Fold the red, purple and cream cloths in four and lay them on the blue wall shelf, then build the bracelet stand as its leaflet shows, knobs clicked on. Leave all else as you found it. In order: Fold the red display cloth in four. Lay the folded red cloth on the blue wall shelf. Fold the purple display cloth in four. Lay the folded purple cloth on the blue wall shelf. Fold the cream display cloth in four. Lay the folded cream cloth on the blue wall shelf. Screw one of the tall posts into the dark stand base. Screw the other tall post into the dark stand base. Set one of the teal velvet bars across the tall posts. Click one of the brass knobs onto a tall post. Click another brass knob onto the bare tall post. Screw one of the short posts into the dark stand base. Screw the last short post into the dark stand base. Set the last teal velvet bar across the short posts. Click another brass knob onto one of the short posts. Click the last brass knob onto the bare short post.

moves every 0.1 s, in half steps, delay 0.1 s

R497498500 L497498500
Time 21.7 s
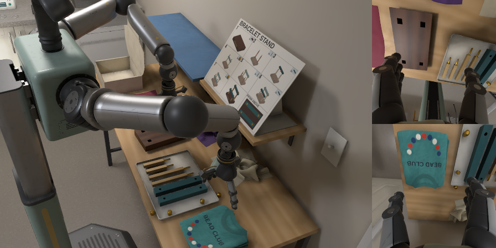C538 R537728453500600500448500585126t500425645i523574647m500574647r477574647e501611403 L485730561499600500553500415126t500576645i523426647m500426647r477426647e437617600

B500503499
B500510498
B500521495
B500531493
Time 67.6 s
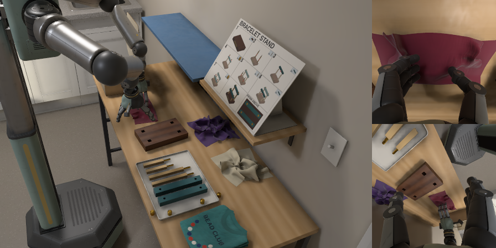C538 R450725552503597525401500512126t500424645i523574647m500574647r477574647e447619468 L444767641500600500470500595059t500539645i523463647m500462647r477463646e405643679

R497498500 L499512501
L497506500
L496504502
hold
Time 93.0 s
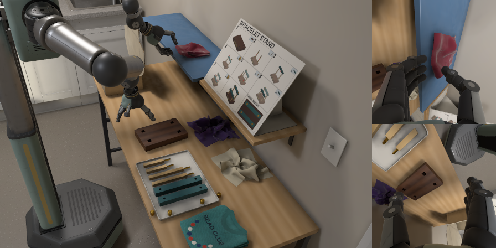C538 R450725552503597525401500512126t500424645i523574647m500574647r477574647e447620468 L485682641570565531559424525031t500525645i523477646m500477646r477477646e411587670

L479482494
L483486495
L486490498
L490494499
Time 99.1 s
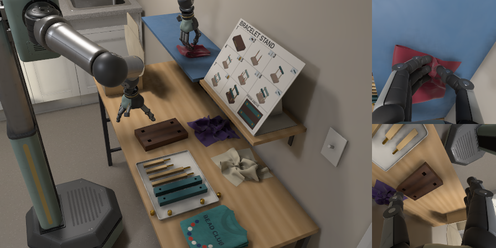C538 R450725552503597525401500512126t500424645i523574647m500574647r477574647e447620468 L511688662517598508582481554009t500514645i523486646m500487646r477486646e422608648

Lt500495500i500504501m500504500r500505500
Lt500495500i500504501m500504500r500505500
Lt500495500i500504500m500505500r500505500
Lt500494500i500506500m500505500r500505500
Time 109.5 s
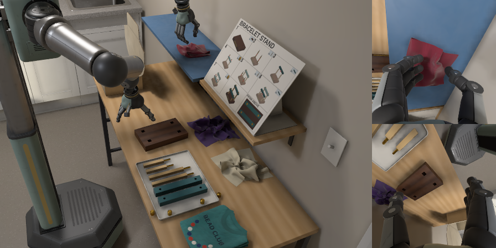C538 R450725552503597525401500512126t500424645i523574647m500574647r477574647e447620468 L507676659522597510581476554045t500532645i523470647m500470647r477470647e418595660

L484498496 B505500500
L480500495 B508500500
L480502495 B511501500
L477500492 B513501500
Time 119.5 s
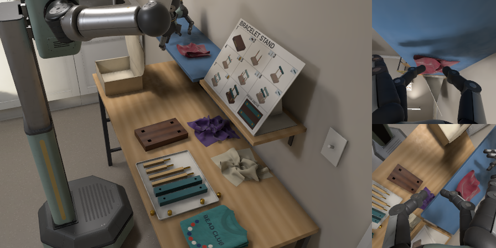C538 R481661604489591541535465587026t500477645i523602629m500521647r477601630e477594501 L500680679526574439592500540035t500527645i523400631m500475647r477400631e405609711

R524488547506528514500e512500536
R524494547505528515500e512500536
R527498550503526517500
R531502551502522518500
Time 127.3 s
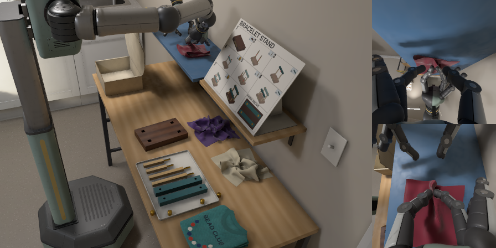C538 R511687660475577559592500540000t500489646i523587641m500506649r477586642e482616557 L500680679526574438592500540035t500527645i523400631m500475647r477400631e405609711

hold
hold
R497496497
R496494496
R496490496
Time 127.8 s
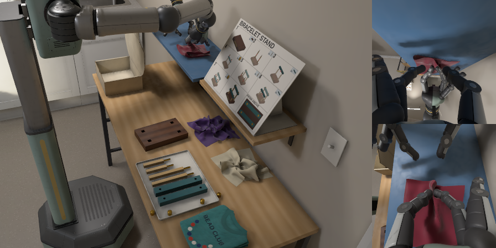C538 R511687660475577559592500540000t500489646i523584643m500506649r477584643e482616557 L500680679526574438592500540035t500527645i523400631m500475647r477400631e405609711

R497486494
R497482494
R494480495
R494478495
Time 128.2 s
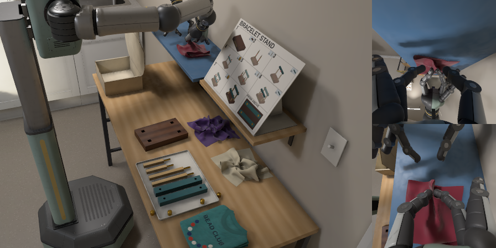C538 R511684660475577559592500540000t500489646i523584643m500506649r477584643e483614557 L500680679526574438592500540035t500527645i523400631m500475647r477400631e405609711

R496478493
R497480494
R496484496e496488507
R496488496e496490507
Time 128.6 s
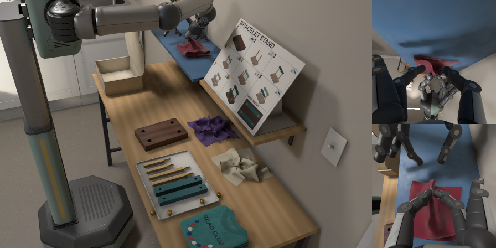C538 R511680659475577559592500540000t500489646i523584643m500506649r477584643e483612555 L500680679526574438592500540035t500527645i523400631m500475647r477400631e405609711

Re499492507
R497496497
hold
hold
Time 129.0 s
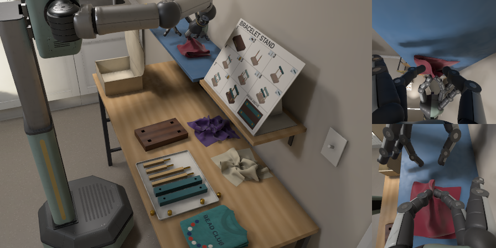C538 R511679659475577559592500540000t500489646i523584643m500506649r477584643e483610555 L500680679526574438592500540035t500527645i523400631m500475647r477400631e405609711

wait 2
Lt500497500i500498498m500503500r500498498
L498498496499500499500t500496500m500505500
L503498494494500497500t500496500m500505500
L504500496493500496500t500496500m500505500
L507502496493500496500t500496500r500497497
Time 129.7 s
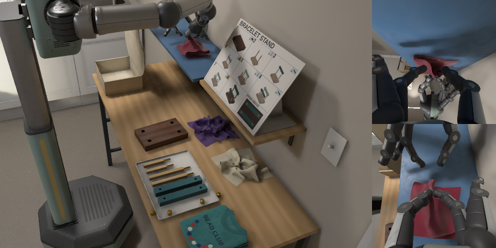C538 R511678659474577559592500540000t500489646i523584643m500506649r477584643e483610555 L501680679527573437592500540028t500524645i523400632m500479647r477400632e405609712

L508502494490500496500m500505499r500498498
L510502490489500495500t500499500m500501500r500497497
L510502490489498495500m500501500
L508502488489498495500t500499500i500496496m500499500r500497498
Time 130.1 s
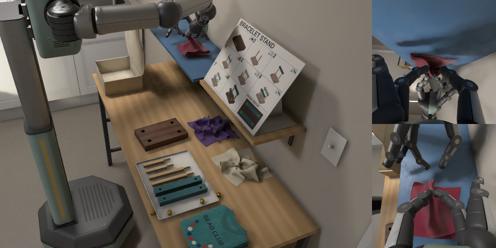C538 R511678659474577559592500540000t500489646i523584643m500506649r477584643e483610555 L503680678529567432592500539020t500521645i523400632m500483646r477401633e406613711

L507502490490500496500m500499500
L508500488493500496500r500496497
L510502487494500497500
L508502486494500497500
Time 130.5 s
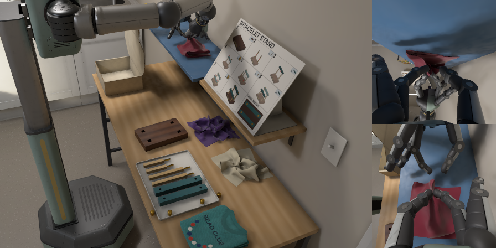C538 R511678659475577559592500540000t500489646i523584643m500506649r477584643e483610555 L506681677531561428592500540020t500520645i523400632m500482646r477399630e406616710

L507502484
L505502486496500499500
L504502490
L501502493499500499500
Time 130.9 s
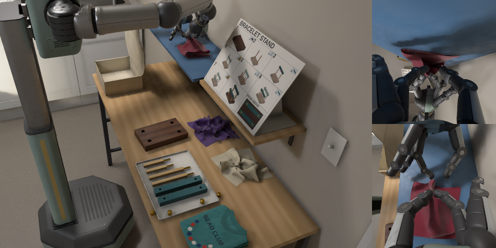C538 R511678659474577559592500540000t500489646i523584643m500506649r477584643e483610555 L508682674532558425592500540020t500520645i523400632m500482646r477399630e408618709

L500498494
hold
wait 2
L497498494
hold
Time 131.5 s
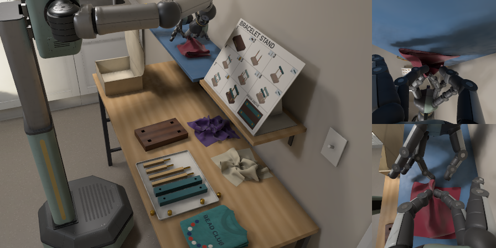C538 R511678659474577559592500540000t500489646i523584643m500506649r477584643e483610555 L509682674532558425592500540020t500520645i523400632m500482646r477399630e409619708

L497498494
L497498494
L498498493
L498498490
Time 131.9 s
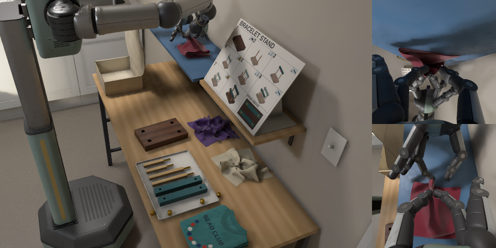C538 R511678659474577559592500540000t500489646i523584643m500506649r477584643e483610555 L509682673532558425592500540020t500520645i523400632m500482646r477399630e409619708

L500498489
L498500490
L498500490
L498498490
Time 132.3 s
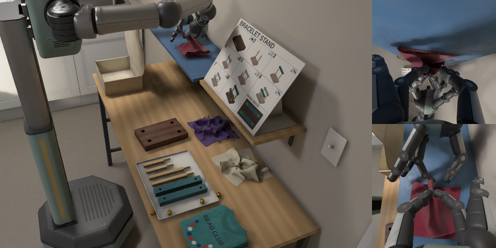C538 R511678659474577559592500540000t500489646i523584643m500506649r477584643e483610555 L509682672532558425592500540020t500520645i523400632m500482646r477399630e409619708

L498498490
L498498490
L498500490
L498500490
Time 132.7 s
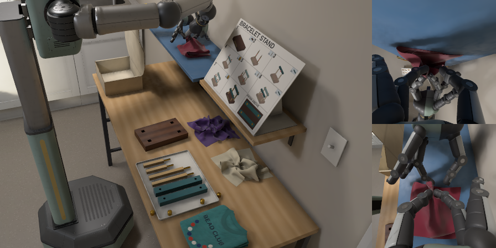C538 R511678659474577559592500540000t500489646i523584643m500506649r477584643e483610555 L510682670532558425592500540020t500520645i523400632m500482646r477399630e409619708

L500498492
L500498492
L498498493
L498498493
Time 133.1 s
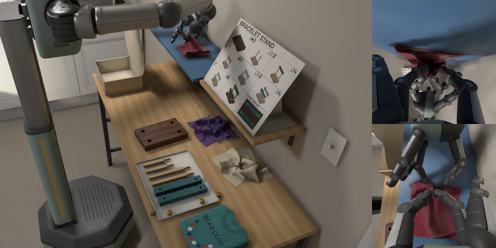C538 R511678659474577559592500540000t500489646i523584643m500506649r477584643e483610555 L510682669532558425592500540020t500520645i523400632m500482646r477399630e410620707

L497498494
hold
L497498497
hold
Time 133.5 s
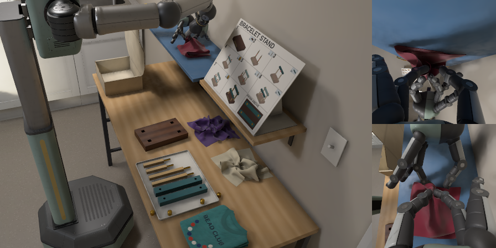C538 R511678659474577559592500540000t500489646i523584643m500506649r477584643e483610555 L510683668532558425592500540020t500520645i523400632m500482646r477399630e410620707

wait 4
L498500496
hold
L501502496
L501502496
L501502496
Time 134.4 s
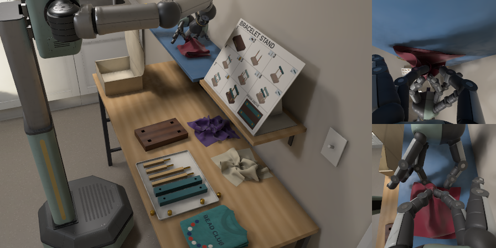C538 R511678659474577559592500540000t500489646i523584643m500506649r477584643e483610555 L511683668532558425592500540020t500520645i523400632m500482646r477399630e410620707

L501502496
L501502496
L501502496
L500500494
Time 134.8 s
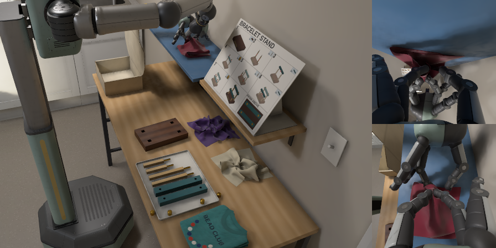C538 R511678659474577559592500540000t500489646i523584643m500506649r477584643e483610555 L512684668532557425592500540021t500520645i523400632m500482646r477399630e411620706

L500500494
hold
hold
hold
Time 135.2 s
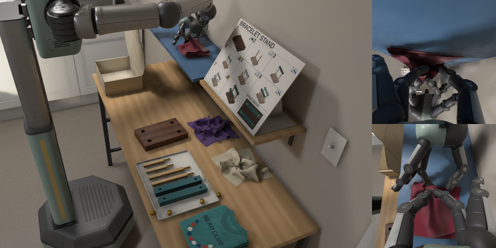C538 R511678659474577559592500540000t500489646i523584643m500506649r477584643e483610555 L512684668532558425592500539021t500520645i523400632m500482646r477399630e412621705

L496498496t500497500i500497498m500503500
L493498496t500496500m500504500
L493498496t500496500m500505500
L493498496t500496500m500505500
L491498495t500496500m500505500
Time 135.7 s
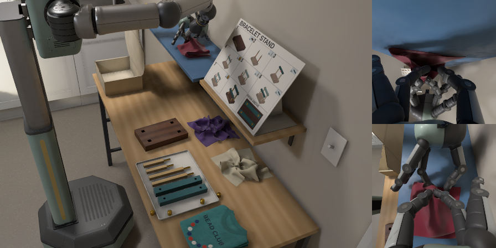C538 R511678659474577559592500540000t500489646i523584643m500506649r477584643e483610555 L512684667532558425592500539013t500516645i523398630m500485646r477399630e412621706

Lt500496500m500505500
Lt500496500m500505500
Lt500496500m500505500
Lt500496500m500505500
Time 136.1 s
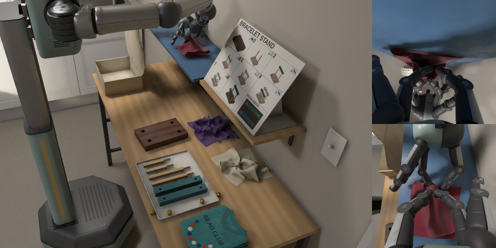C538 R511678659474577559592500540000t500489646i523584643m500506649r477584643e483610555 L511684667532558425592500540003t500512645i523398629m500491647r477399630e411621706

Lt500496500m500505500
L496498496t500496500m500505500
Lt500496500m500506499
Lt500495500m500506499
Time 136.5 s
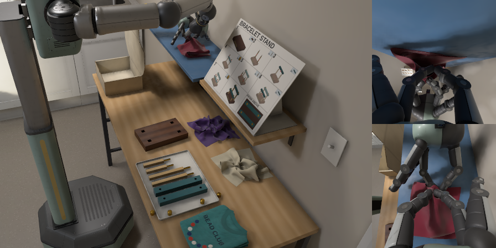C538 R511678659474577559592500540000t500489646i523584643m500506649r477584643e483610555 L511684667532558425592500540000t500509645i523398629m500495648r477399630e411621706

Lt500494500
hold
Lt500496498m500507497r500499499
Rt500512495 Lt500492496i500503503m500513494r500501500
Rt500506496m500490494r500508495 Lt500489494i500506505m500518491r500504503
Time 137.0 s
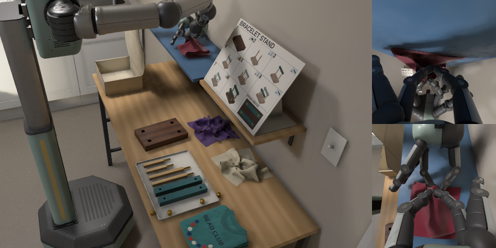C538 R511678659474577559592500540000t500489646i523584643m500506649r477584643e483610555 L511684667532558425592500540000t500507646i523398629m500494649r477399631e411621706

Rt500495498i500510493m500505497r500515490 Li500506505m500519491r500506505
Rt500488499i500515489m500516498r500512491 Li500506505r500506504
Rt500486500m500518499r500513490 Li500506505r500504503
Rt500489500r500510492 Li500507505r500503502
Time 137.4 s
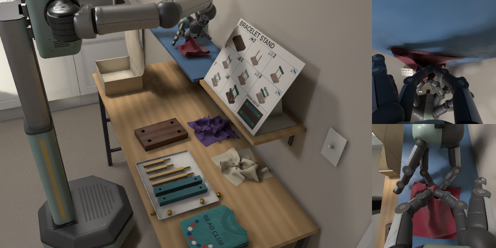C538 R511678659474577559592500540006t500485645i523589640m500510646r477594637e483610555 L511684667532558425592500540000t500507645i523403634m500495648r477407637e411621706

Rt500495500m500506500 Li500506504
Rr500504496
Li500505503r500499499
Ri500503497 Li500505503r500499499
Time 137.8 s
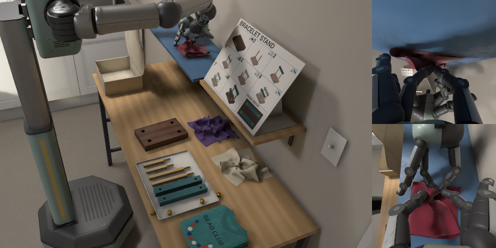C538 R511678659474577559592500540029t500476645i523596635m500523646r477602630e483610555 L511684667532558425592500540000t500507645i523411640m500495648r477413641e411621706

Li500505503
hold
Li500503501
R497496494i500505496
R497494494 Li500502501
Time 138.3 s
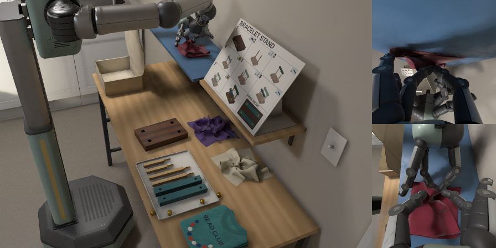C538 R511678659474577559592500540029t500476645i523594636m500523646r477602629e483610555 L511684667532558425592500540000t500507645i523417643m500495648r477416643e411621706

R500490492 Li500504502
R502486489i500504497
R504480484i500504497
R504476481i500504496
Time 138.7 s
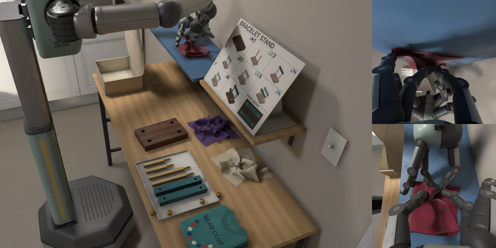C538 R512677658474577559592500540029t500476645i523598634m500523646r477602629e483609554 L511684667532558425592500540000t500507645i523420645m500495648r477416643e411621706

R504474481i500503497
R504476481i500504496 Li500501500
R504480484i500504496
R502484489
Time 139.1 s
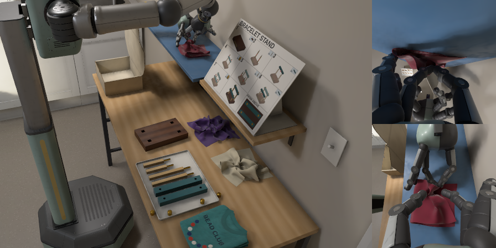C538 R513672655475577559592500540029t500476645i523599633m500523646r477602629e484607551 L511684667532558425592500540000t500507645i523422645m500495648r477416643e411621706

R500488492
R498492493
hold
hold
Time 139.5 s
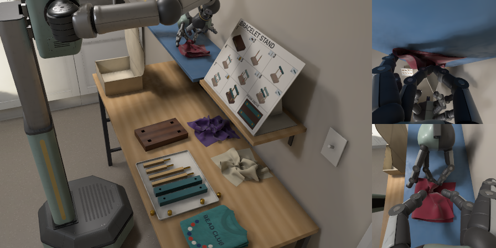C538 R514669653475577559592500540029t500476645i523599633m500523646r477602629e484605550 L511684667532558425592500540000t500507645i523422645m500495648r477416643e411621706

Ri500504496
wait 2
L497496497
Ri500504496 L499496499
L503494500
L504494501
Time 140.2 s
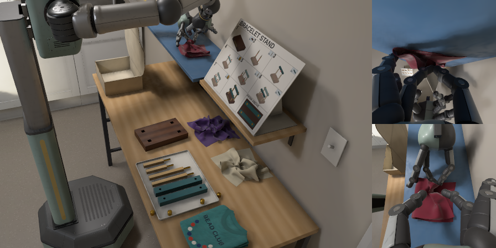C538 R514669653474577559592500540029t500476645i523598633m500523646r477602629e484605550 L511684667532558425592500540000t500507645i523422645m500495648r477416643e411621706

L507494504
Ri500504496 L509494505
L510494504
Ri500506494 L510496504
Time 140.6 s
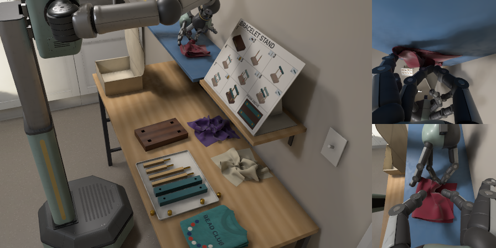C538 R514669653474577559592500540029t500476645i523598633m500523646r477602629e484605550 L514683669532558425592500540000t500507645i523422645m500495648r477416643e413620704

L509498505
L509498505
Ri500504496 L510500504
L510502504
